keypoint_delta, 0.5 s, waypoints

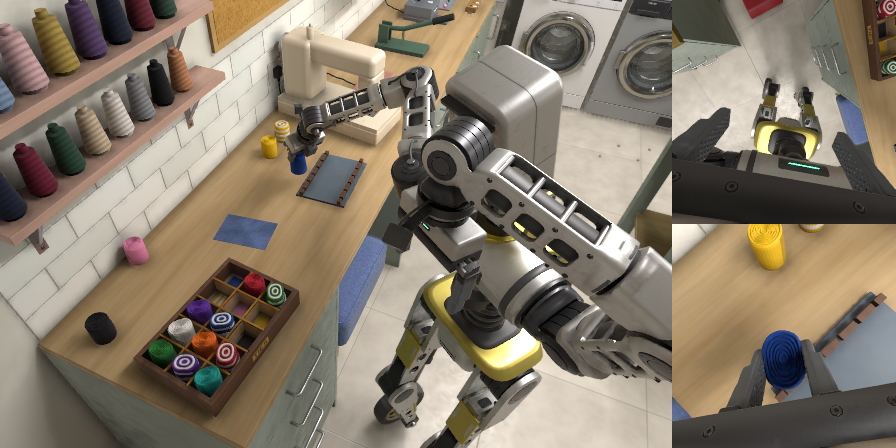R -111 882 1171, -29 87 40, 80 -1 60, 36. L 134 511 411, 0 100 0, -48 0 88, 110. Base. Camera 993, 1 71 70, 100 -1 0

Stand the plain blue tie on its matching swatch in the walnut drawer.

R468489389494501477474503487 L500500499500499501500499501 B500500500
